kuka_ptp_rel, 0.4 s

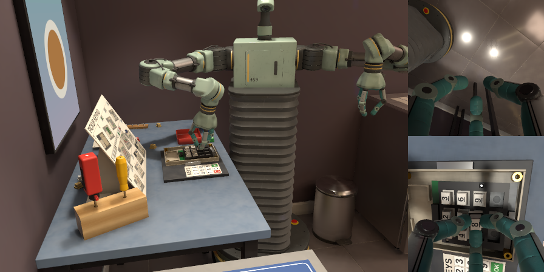R joints 89 45 -101 119 -132 116 138, 397 -249 919, -11 -23 -97, 20 95 -24, 11, tips 0 -15 145, 12 7 145, -10 5 145. L joints 81 78 -63 127 -130 134 81, 342 383 1048, 0 0 -100, 17 99 0, 25, tips 0 20 147, 18 -10 147, -18 -10 147. Torso joints 384. Base. Camera 1679 -31 1446, -92 -15 -35, -14 99 -4

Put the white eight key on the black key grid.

R: PTP_REL {A1 -1.00, A2 0.08, A3 0.23, A4 -0.89, A5 0.39, A6 -0.74, A7 -0.36}
R: GRIP(0.0)
R: SET_index({index_x 0.0, index_y 0.0, index_z -1.0})
L: PTP_REL {A1 -0.01, A2 0.05, A3 0.02, A4 0.05, A5 0.03, A6 -0.02, A7 0.01}
L: GRIP(24.9)
